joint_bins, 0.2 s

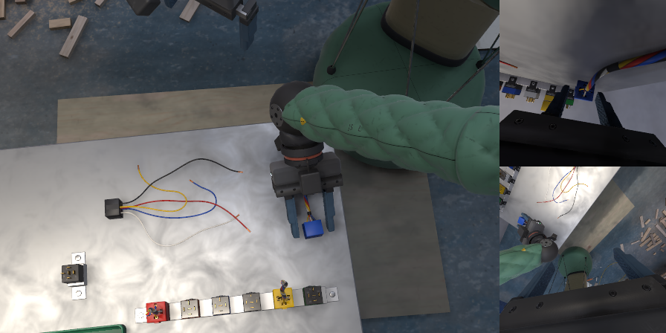R joints 115 59 -93 124 -69 98 -114, 590 -255 308, 0 0 -100, 0 -100 0, 110. L joints 115 3 -133 114 68 -91 -26, 701 4 25, 60 55 -57, -68 74 0, 50. Torso joints 556. Camera 893 4 961, -23 -15 -96, -53 85 -1

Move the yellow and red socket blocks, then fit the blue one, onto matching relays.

128 128 128 128 128 128 128 255 127 128 127 127 126 129 128 115 128
